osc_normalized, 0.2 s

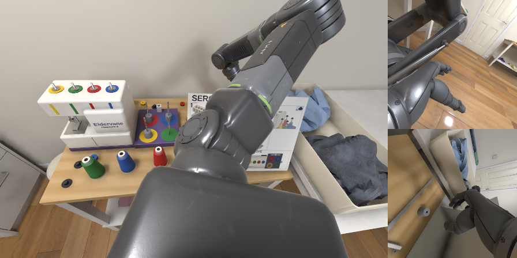R -83 -639 895, -18 46 -87, -93 -36 1, 43, tips 15 18 124, 23 76 125, 6 76 125, -10 40 67, -22 39 60. L -83 334 453, -77 44 -47, 51 86 -3, 96, tips 15 12 123, 21 -106 124, 4 -106 125, -13 -107 122, -28 -104 102. Base. Head -77 49. Camera 45 -78 1330, 8 -64 -76, -97 -22 8

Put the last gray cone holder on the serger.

[0.005, -0.007, -0.069, -0.158, -0.050, -0.129, 0.10, 0.000, 0.000, 0.000, 0.000, 0.000, 0.000, 0.000, 0.000, 0.000, 0.000, 0.000, 0.000, 0.000, 0.000, 0.000, 0.000, 0.000, 0.000, 0.000, 0.000, 0.000, -1.00, 0.000, 0.000, 0.000, 0.000, 0.000, 0.000, 0.000, 0.000, 0.000, 0.000, 0.000, 0.000, 0.000, 0.000, 0.000, 0.000, 0.000, 0.000, 0.000, 0.000]
